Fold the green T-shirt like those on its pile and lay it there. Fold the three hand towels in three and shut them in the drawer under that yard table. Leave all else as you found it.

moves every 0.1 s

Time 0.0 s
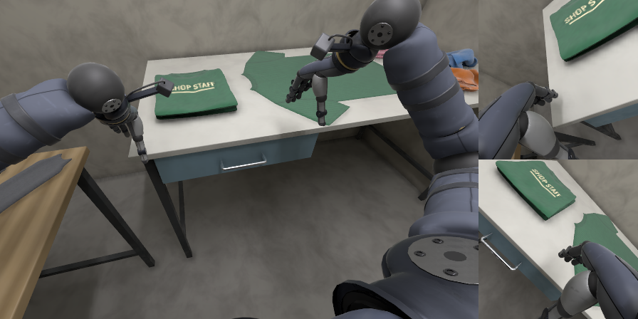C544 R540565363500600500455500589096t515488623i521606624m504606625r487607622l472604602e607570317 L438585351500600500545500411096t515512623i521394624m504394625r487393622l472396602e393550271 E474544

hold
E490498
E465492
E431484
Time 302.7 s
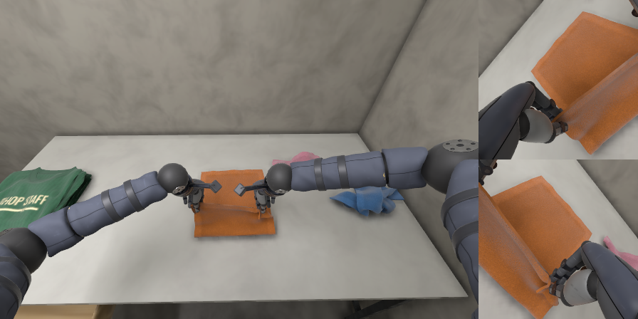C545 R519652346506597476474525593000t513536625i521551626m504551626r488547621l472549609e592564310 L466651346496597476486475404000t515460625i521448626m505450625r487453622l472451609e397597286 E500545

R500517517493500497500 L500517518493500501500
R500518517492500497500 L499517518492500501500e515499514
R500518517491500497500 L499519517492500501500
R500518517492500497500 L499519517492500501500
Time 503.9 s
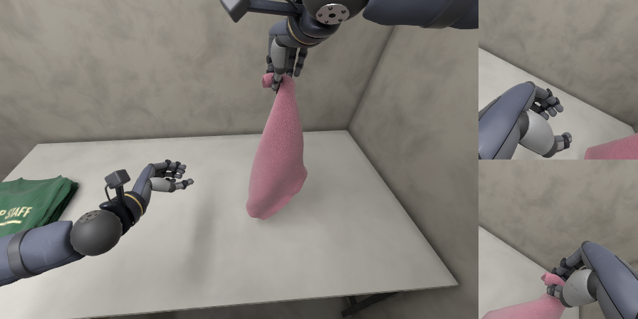C545 R518545354499597524492476597002t516534625i522550626m505551627r487547622l472549609e598506290 L465601337576542549554500416035t515478624i521428625m504427625r488427622l472425610e370580258 E500545

hold
hold
hold
hold
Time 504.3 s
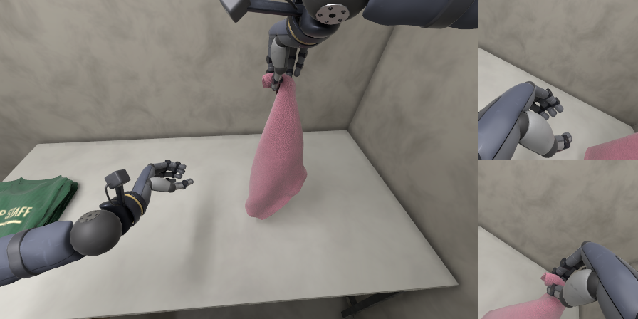C545 R518545354499597524492476597002t516534625i522550626m505551627r487547622l472549609e598506290 L465601337576542549554500416035t515478624i521428625m504427625r488427622l472425610e370580258 E500545

hold
hold
hold
hold
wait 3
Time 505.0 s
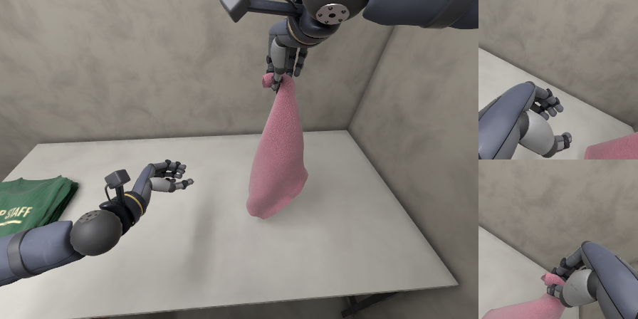C545 R518545354499597524492476597002t516534625i522550626m505551627r487547622l472549609e598506290 L465601337576542549554500416035t515478624i521428625m504427625r488427622l472425610e370580258 E500545

hold
hold
hold
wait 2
R500500500500498500500
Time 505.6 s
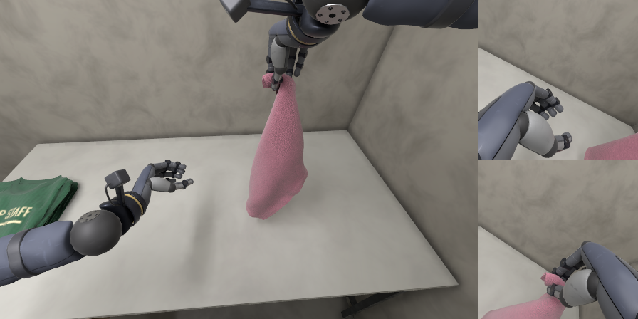C545 R518545354499597524492476597002t516534625i522550626m505551627r487547622l472549609e598506290 L465601337576542549554500416035t515478624i521428625m504427625r488427622l472425610e370580258 E500545

R500500500499495500500
R501500500499492500500
R502499500500489499500
R501500499500487499500
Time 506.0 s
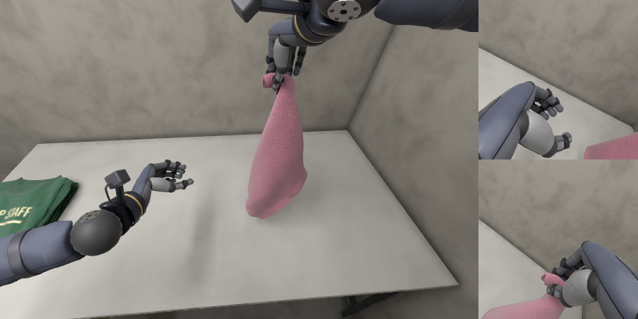C545 R518545354496597523480476595002t516534625i522550626m505551627r487547622l472549609e601508290 L465601337576542549554500416035t515478624i521428625m504427625r488427622l472425610e370580258 E500545

R500500499499486500500
R500500499499486500500
R501500500500486499500
R501499500500486499500e509508498
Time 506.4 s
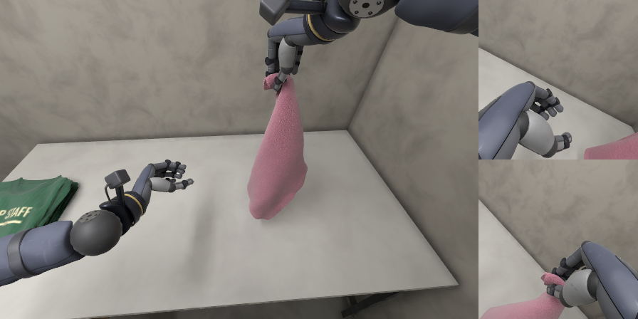C545 R518545353493597522460477589001t517534625i522550626m505551627r487547622l472549609e606513289 L465601337576542549554500416035t515478624i521428625m504427625r488427622l472425610e370580258 E500545

R500500500499485500500
R500500500499485500500
R501500500499486499500
R501500499499486499500
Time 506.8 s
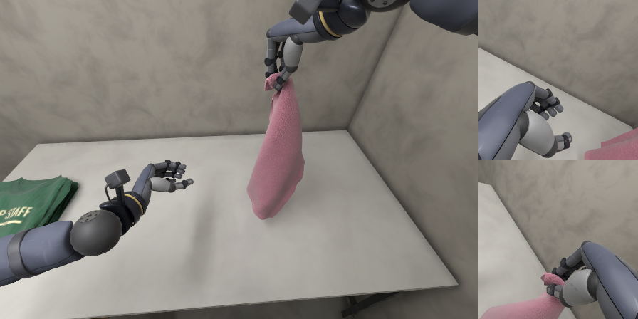C545 R518545353489598518441479578001t517534625i522550626m505551627r487547622l472549609e609518290 L465601337576542549554500416035t515478624i521428625m504427625r488427622l472425610e370580258 E500545

R500500499500486499500
R500499500500486499500
R500500500499486499500e501507503
R500500500499485499500
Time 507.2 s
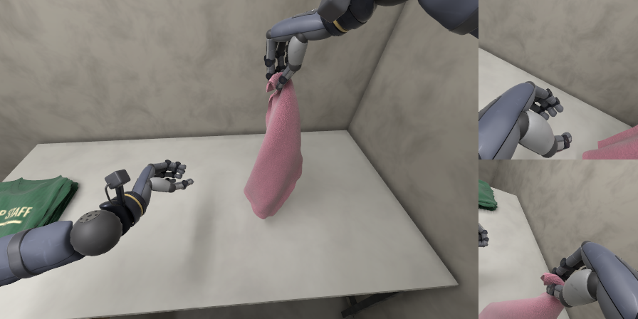C545 R519545353487598515426480564001t517535625i522550626m505551627r487547622l472549609e610522291 L465601337576542549554500416035t515478624i521428625m504427625r488427622l472425610e370580258 E500545

R500500499499485499500
R500500499500486500500
R501500500500486500500
R501500500499486499500
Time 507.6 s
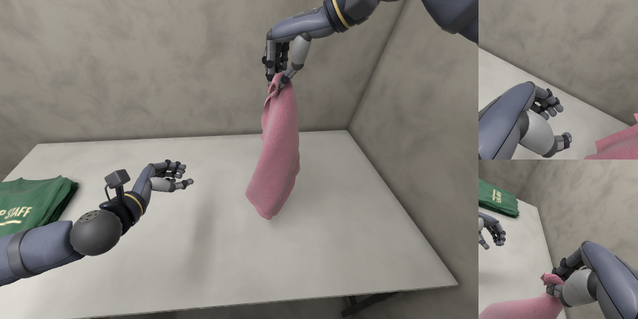C545 R519545353484598511413481546001t517535625i522550626m505551627r487547622l472549609e609526294 L465601337576542549554500416035t515478624i521428625m504427625r488427622l472425610e370580258 E500545

R500500500499486499500
R500500500499486499500
R500500500499485499500
R500500499500485499500e492502508
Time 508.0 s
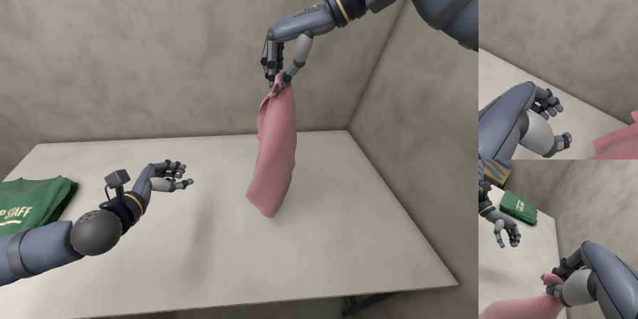C545 R519545353484599506405483526001t517535625i522550626m505551627r487547622l472549609e606530298 L465601337576542549554500416035t515478624i521428625m504427625r488427622l472425610e370580258 E500545

R500500499500486499500
R500500499499486499500
R500500500499486499500
R500499500500486499500
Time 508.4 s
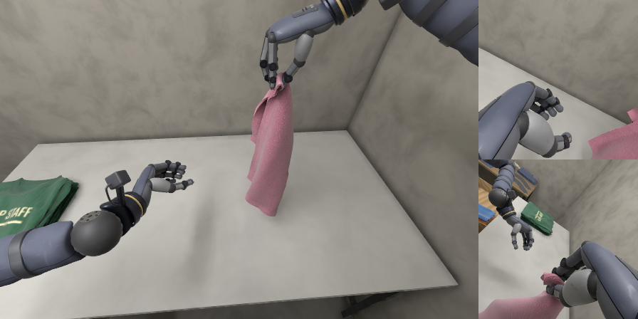C545 R519546352484599502401484505001t518535625i522550626m505551627r487547622l472549609e602531302 L465601337576542549554500416035t515478624i521428625m504427625r488427622l472425610e370580258 E500545

R500500500500486499500
R500500500499486499500
R500500500499486499500
R500500500500486499500
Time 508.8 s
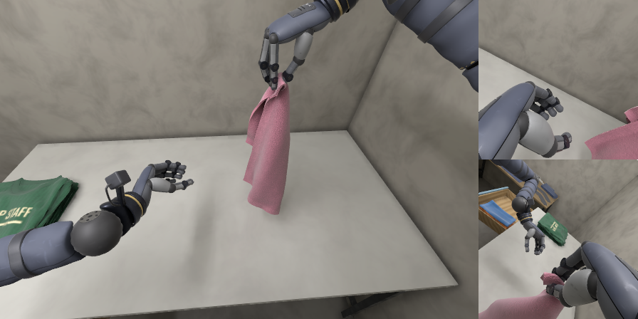C545 R519546352485599498403485483001t518535625i522550626m505551627r487547622l472549609e596533306 L465601337576542549554500416035t515478624i521428625m504427625r488427622l472425610e370580258 E500545

R499500499499486499500
R499500499499487499500e484496507
R500500500500488499500
R500499500500491499500
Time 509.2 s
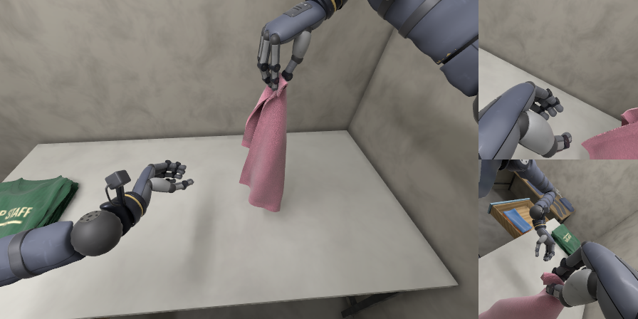C545 R519546352487599495408486464001t518535625i522551626m505550627r487547622l472549609e589532309 L465601337576542549554500416035t515478624i521428625m504427625r488427622l472425610e370580258 E500545

R500499500500494499500
R500500500500497499500
hold
R500500500500500500500
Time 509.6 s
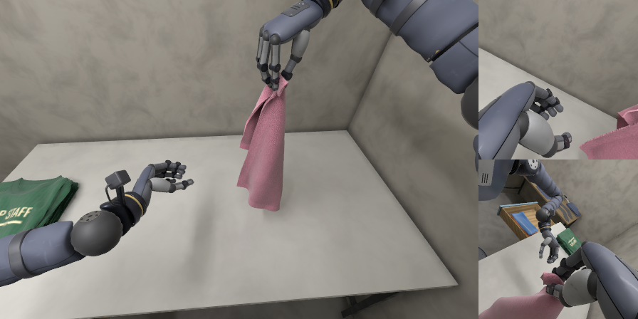C545 R519546352488599494410487459001t518535625i522551626m505550627r487547622l472549609e587532310 L465601337576542549554500416035t515478624i521428625m504427625r488427622l472425610e370580258 E500545

hold
hold
hold
hold
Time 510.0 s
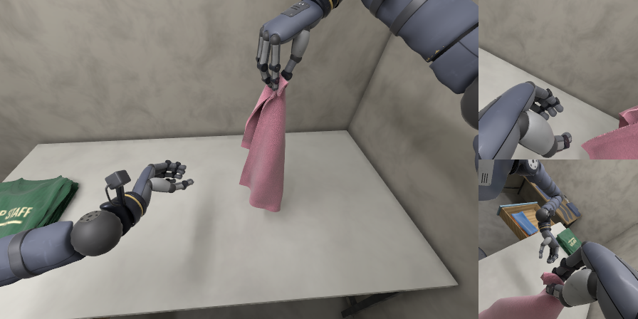C545 R519546352488599494410487459001t518535625i522551626m505550627r487547622l472549609e587532310 L465601337576542549554500416035t515478624i521428625m504427625r488427622l472425610e370580258 E500545

hold
hold
hold
hold
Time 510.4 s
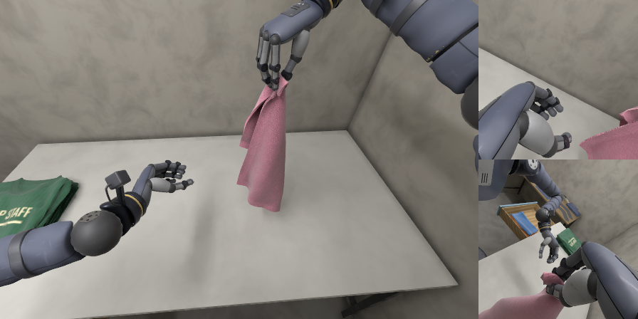C545 R519546352488599494410487459001t518535625i522551626m505550627r487547622l472549609e587532310 L465601337576542549554500416035t515478624i521428625m504427625r488427622l472425610e370580258 E500545

hold
hold
hold
hold
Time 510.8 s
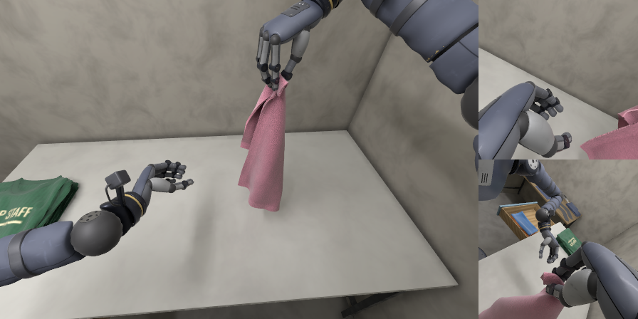C545 R519546352488599494410487459001t518535625i522551626m505550627r487547622l472549609e587532310 L465601337576542549554500416035t515478624i521428625m504427625r488427622l472425610e370580258 E500545

hold
hold
hold
hold
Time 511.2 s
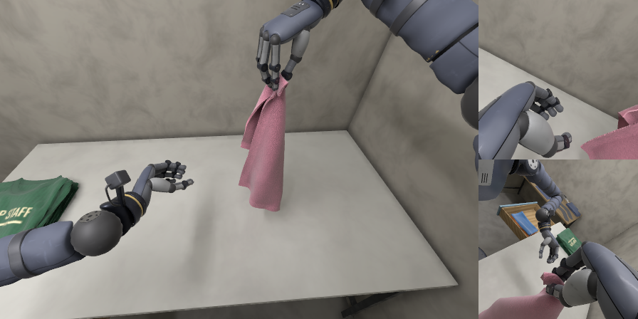C545 R519546352488599494410487459001t518535625i522551626m505550627r487547622l472549609e587532310 L465601337576542549554500416035t515478624i521428625m504427625r488427622l472425610e370580258 E500545

hold
hold
hold
hold
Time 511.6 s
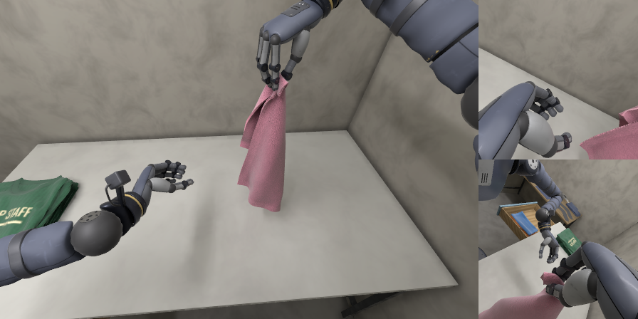C545 R519546352488599494410487459001t518535625i522551626m505550627r487547622l472549609e587532310 L465601337576542549554500416035t515478624i521428625m504427625r488427622l472425610e370580258 E500545

hold
hold
L502503504500502500500i500499500r500501500l500502500
L504506509500504500500t500496500i500501500m500501500
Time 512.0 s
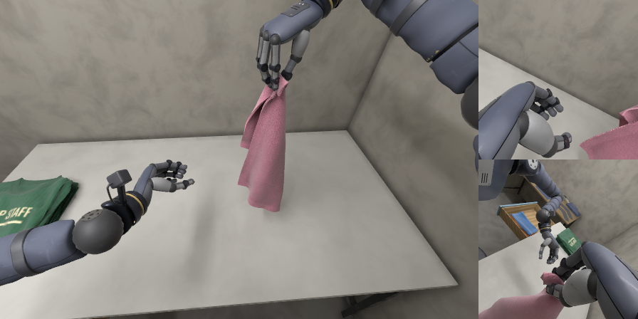C545 R519546352488599494410487459001t518535625i522551626m505550627r487547622l472549609e587532310 L466602338577542547552500415035t515478624i521427625m504427625r488428622l472426610e370580258 E500545

L507509514500507500500t500499500l500501500
L510512517499509500500t500497500
L512515519499510500500t500502500
L514517520500512501500
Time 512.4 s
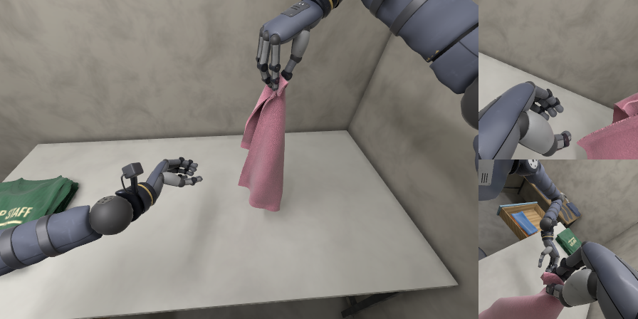C545 R519546352488599494410487459001t518535625i522551626m505550627r487547622l472549609e587532310 L471608346583543535539500408033t515476624i521429625m504428625r488428622l472426610e373583262 E500545

L516518520500513501500
L517518519500512500500
L518518517500512500500
L518519515500512501500
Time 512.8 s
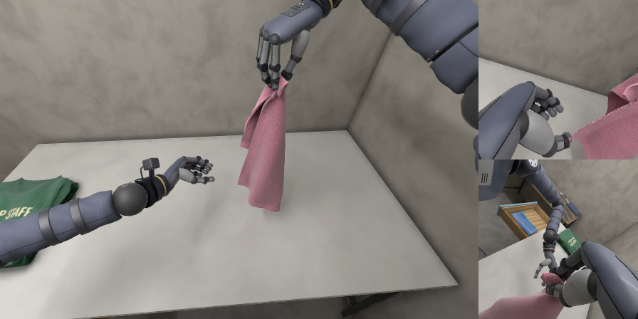C545 R519546352488599494410487459001t518535625i522551626m505550627r487547622l472549609e587532310 L479616353588543519520500402034t515478624i521429625m504428625r488428622l472426610e378585271 E500545

L519519512500510501500
L520519510500507501500
L520518508
R501499499 L518516506500501500500
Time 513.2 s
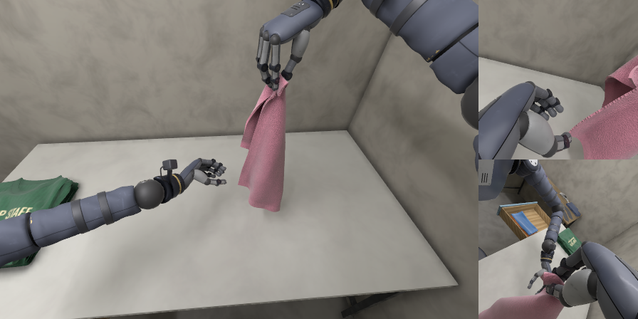C545 R519546352488599494410487459001t518535625i522551626m505550627r487547622l472549609e587532310 L488625357589544510511500401034t515478624i521429625m504428625r488428622l472426610e385588279 E500545

L514512503
L510508502
L505504501
R499500500
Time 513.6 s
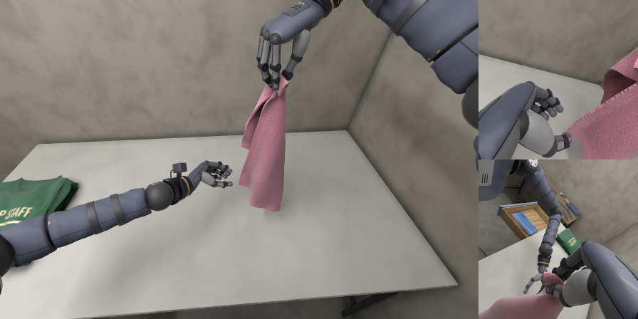C545 R519546352488599494410487459001t518535625i522551626m505550627r487547622l472549609e587532310 L491628358589544510511500401034t515478624i521429625m504428625r488428622l472426610e389592281 E500545

hold
hold
hold
hold
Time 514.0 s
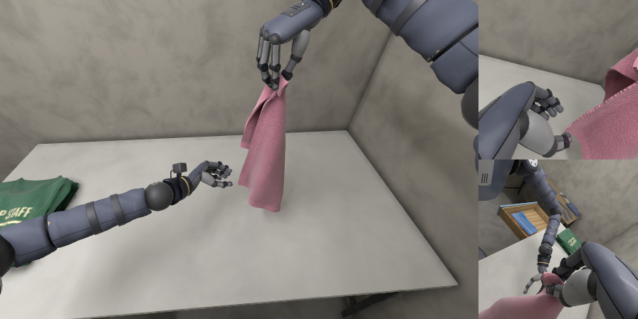C545 R519546352488599494410487459001t518535625i522551626m505550627r487547622l472549609e587532310 L491628358589544510511500401034t515478624i521429625m504428625r488428622l472426610e389593281 E500545

hold
hold
hold
hold
hold
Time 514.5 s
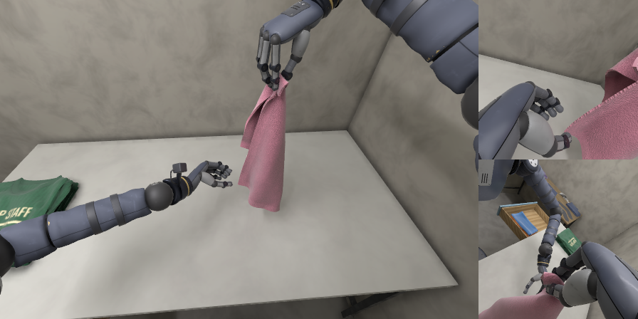C545 R519546352488599494410487459001t518535625i522551626m505550627r487547622l472549609e587532310 L491628358589544510511500401034t515478624i521429625m504428625r488428622l472426610e389592281 E500545

hold
hold
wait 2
L502501500
L505502500
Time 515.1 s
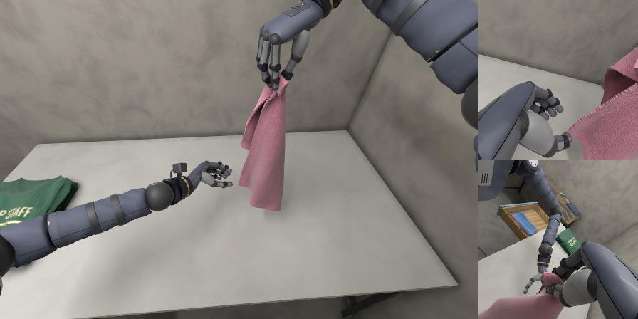C545 R519546352488599494410487459001t518535625i522551626m505550627r487547622l472549609e587532310 L491628358589544510511500401034t515478624i521429625m504428625r488428622l472426610e389593281 E500545

L507504501e505502505
L509505501
L511505501
L511505501
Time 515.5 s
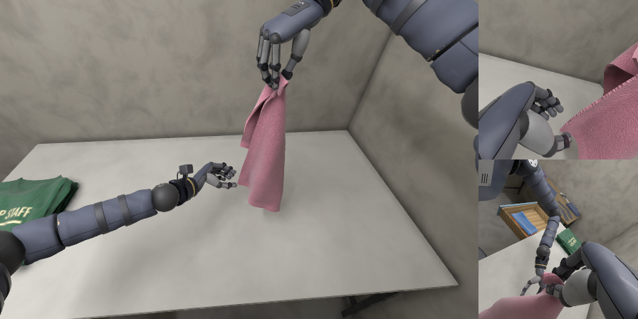C545 R519545352488599494410487459001t518535625i522551626m505550627r487547622l472549609e587532310 L495630359589544510511500401034t515478624i521429625m504428625r488428622l472426610e392594283 E500545

L512506501
L512506501
L512506501
L511506501
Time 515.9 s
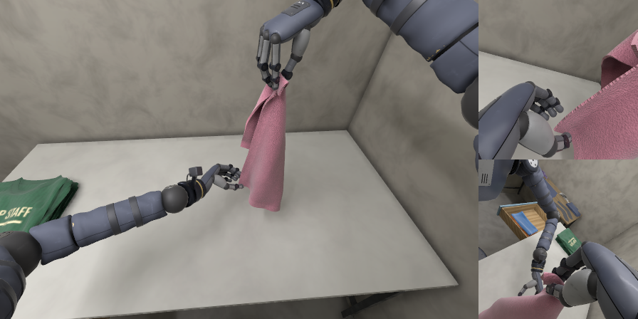C545 R519545352488599494410487459001t518535625i522551626m505550627r487547622l472549609e587532310 L500632359589544510511500401034t515478624i521429625m504428625r488428622l472426610e396598284 E500545

L510506501
L509505501
L508503501
L505502501
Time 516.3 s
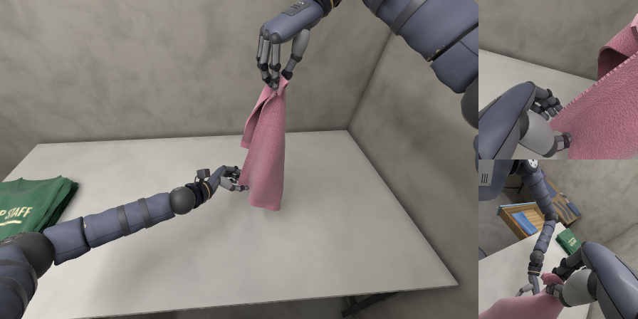C545 R519545352488599494410487459001t518535625i522551626m505550627r487547622l472549609e587532310 L505634360589544510511500401034t515478624i521429625m504428625r488428622l472426610e400601285 E500545

L503501500
hold
hold
hold
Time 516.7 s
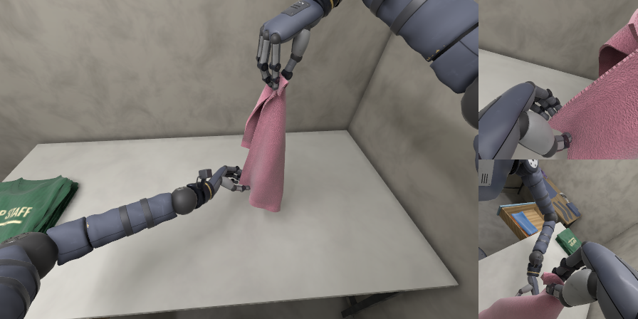C545 R519545352488599494410487459001t518535625i522551626m505550627r487547622l472549609e587532310 L505635360589544510511500401034t515478624i521429625m504428625r488428622l472426610e401601286 E500545

hold
hold
hold
hold
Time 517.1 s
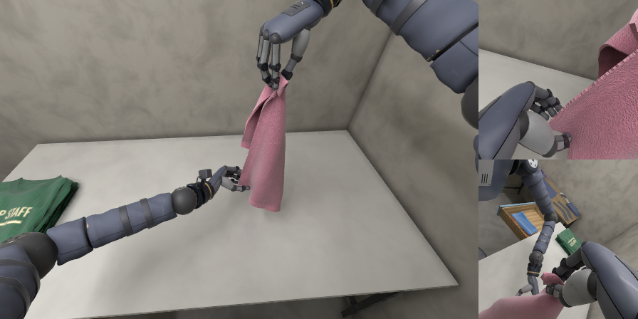C545 R519545352488599494410487459001t518535625i522551626m505550627r487547622l472549609e587532310 L505635360589544510511500401034t515478624i521429625m504428625r488428622l472426610e400601285 E500545

Lt500497500i500503500m500504500r500505500l500504500
Lt500496500i500504500
Lm500505500r500506500l500504500
Lt500496500i500504500m500505500r500506500l500505500
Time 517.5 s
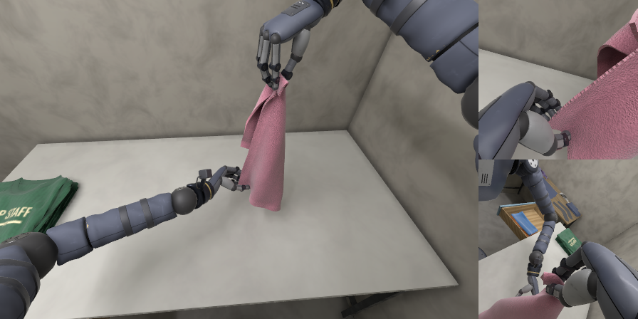C545 R519545352488599494410487459001t518535625i522551626m505550627r487547622l472549609e587532310 L505635360589544510511500401027t515475624i521432625m504432625r488433622l472430610e400601286 E500545

Li500504500r500506500l500505500
Lt500497500m500505500r500506500l500506500
Lt500497500i500504500m500505500r500506500l500506500
Lt500496500i500504500m500505500r500506500l500506500
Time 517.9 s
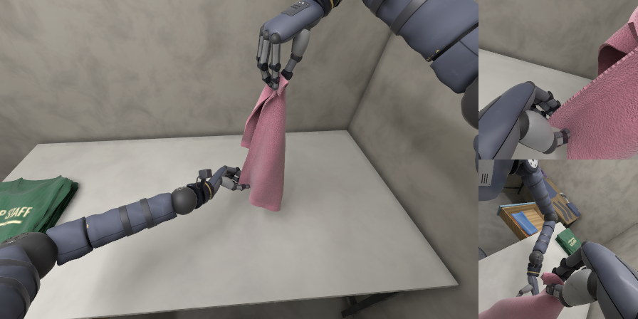C545 R519545352488599494410487459001t518535625i522551626m505550627r487547622l472549609e587532310 L505635360589544510511500401019t515471624i521437625m504438625r488441622l472437610e400601286 E500545

Lt500496500m500505500r500506500l501506500
Lt500496500i500504500m500505500r500506500l501506500
Lt500496500i500504500m500505500r500506499l500506500
Lt500496500i500504500m500505500r500506499l500506500
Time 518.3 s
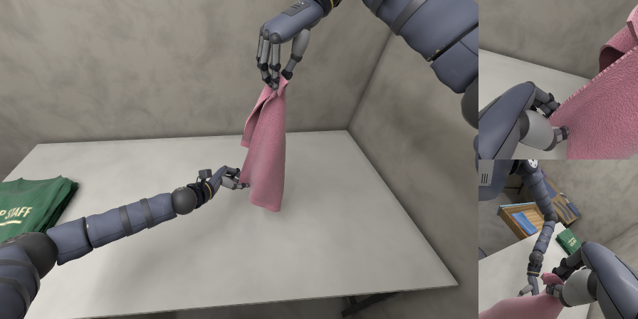C545 R519545352488599494410487459001t518535625i522551626m505550627r487547622l472549609e587532310 L505635360589544510511500401008t515467624i521441625m504444625r488448622l472444610e400601286 E500545

Lt500496500i500504500m500505500r500505500l500506499
Lt500496500i500504500m500505500l500505499
Lt500495500i500504500m500505500
Lt500495500i500505500m500505500
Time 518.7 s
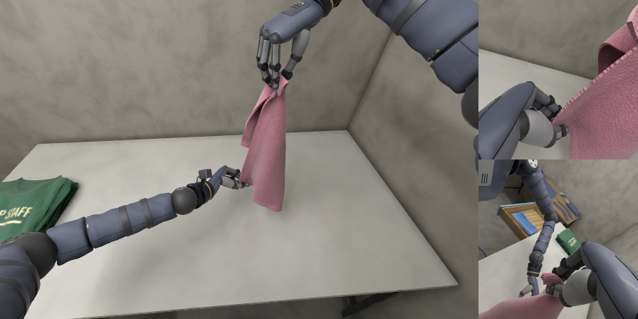C545 R519545352488599494410487459001t518535625i522551626m505550627r487547622l472549609e587532310 L505635360589544510511500401001t515464625i521445626m504449626r488453622l472451609e400601286 E500545

Lt500493499i500506499
Lt500497499i500507499
Lt500494498i500504499
Lt501482495i499508497m500506497
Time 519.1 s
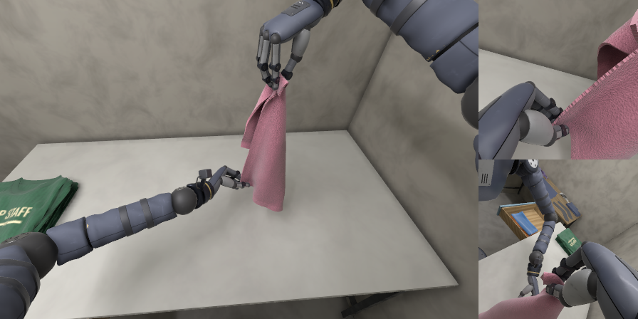C545 R519545352488599494410487459001t518535625i522551626m505550627r487547622l472549609e587532310 L505635360589544510511500401001t515466626i521448626m504451627r488453622l472451609e400601286 E500545

Lt503470488i499513494m501509495
Lt504463483i498518491m501511493
hold
hold
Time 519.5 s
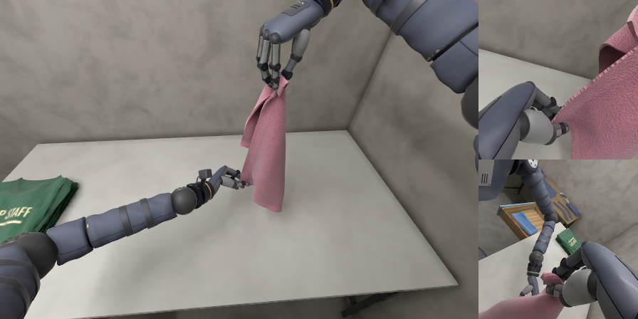C545 R519545352488599494410487459001t518535625i522551626m505550627r487547622l472549609e587532310 L505635360589544510511500401000t517462625i523447626m506450627r488453622l472451609e400601286 E500545

Li496519492
hold
Lm498512494
Li498519491
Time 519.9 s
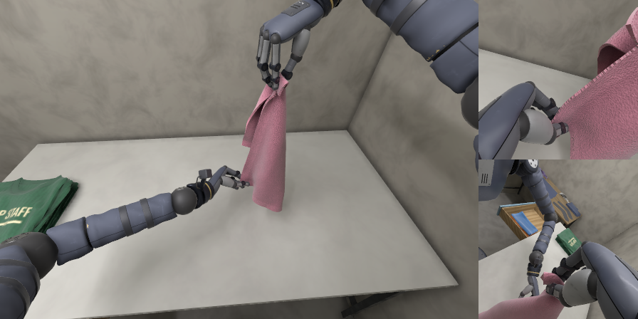C545 R519545352488599494410487459001t518535625i522551626m505550627r487547622l472549609e587532310 L505635360589544510511500401000t516462625i521447626m507451626r488453622l472451609e400601286 E500545

hold
hold
hold
hold
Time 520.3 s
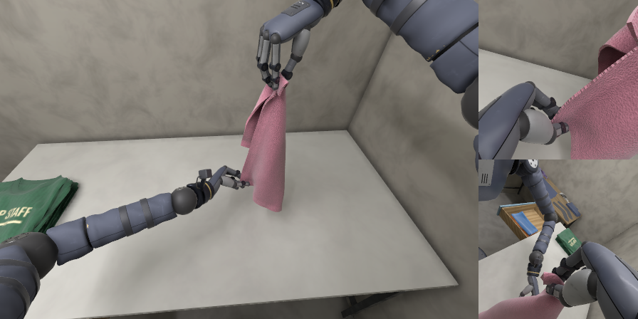C545 R519545352488599494410487459001t518535625i522551626m505550627r487547622l472549609e587532310 L505635360589544510511500401000t516462625i522447626m508450627r488453622l472451609e400601286 E500545

hold
hold
hold
hold
